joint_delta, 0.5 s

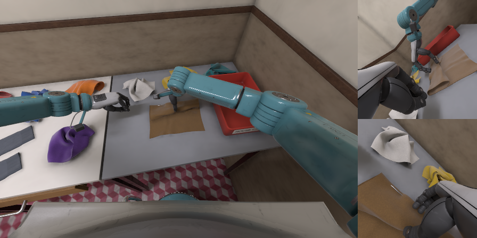R joints 70 5 -80 70 39 -71 58, 554 22 37, -17 -3 -99, 97 16 -17, 39, tips 15 20 124, 21 74 125, 4 74 125. L joints 85 64 -113 95 -1 21 66, 504 227 78, 25 -35 -90, -43 80 -43, 0, tips 13 -40 124, 22 -48 125, 4 -50 125. Torso joints 294. Base. Head 0 57. Camera 143 0 555, 54 0 -84, 0 -100 0

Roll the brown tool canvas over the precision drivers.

R490520497556487476526500t500500500i500500500 Lt500497499i501498500m500501500 B500500500
